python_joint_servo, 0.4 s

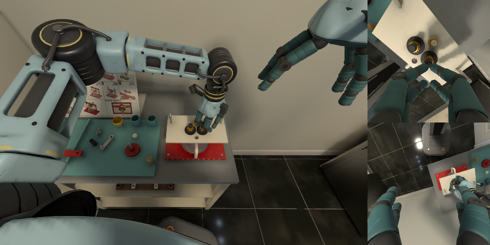R joints 152 29 -120 94 -38 95 142, 403 -119 420, 0 0 -100, 0 100 0, 112, tips 19 -66 131, 19 66 131, -19 66 131, -19 -66 131. L joints 107 22 -105 96 -76 80 44, 453 36 180, 0 0 -100, 89 -46 0, 2, tips 19 10 131, 19 -8 131, -19 -10 131, -19 11 131. Torso joints 731. Base. Camera 126 23 585, 60 19 -78, 30 -95 0
right.servo_j([2.656, 0.499, -2.101, 1.635, -0.668, 1.650, 2.480])
right.gripper.move(0.112)
right.move_thumb(0.019, -0.066, 0.131)
right.move_index(0.019, 0.066, 0.131)
right.move_middle(-0.019, 0.066, 0.131)
right.move_ring(-0.019, -0.066, 0.131)
left.servo_j([1.860, 0.380, -1.832, 1.680, -1.323, 1.395, 0.761])
left.gripper.move(0.002)
left.move_thumb(0.019, 0.010, 0.131)
left.move_index(0.019, -0.008, 0.131)
left.move_middle(-0.019, -0.010, 0.131)
left.move_ring(-0.019, 0.011, 0.131)
torso.move(0.731)
base.move(0.000, 0.000, 0.000)

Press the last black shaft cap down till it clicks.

left.servo_j([1.853, 0.381, -1.838, 1.682, -1.331, 1.386, 0.763])
left.gripper.move(0.000)
left.move_thumb(0.019, 0.000, 0.129)
left.move_index(0.019, 0.005, 0.127)
left.move_middle(-0.019, 0.002, 0.127)
left.move_ring(-0.019, -0.002, 0.127)
